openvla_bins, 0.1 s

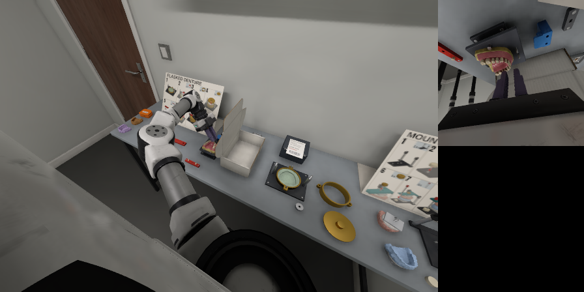R -28 -41 769, 45 82 36, 61 -57 55, 13. Base. Head 28 47. Camera 627, 0 -68 -73

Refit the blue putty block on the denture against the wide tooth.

129 121 124 133 134 137 31 128 128 128 128 128
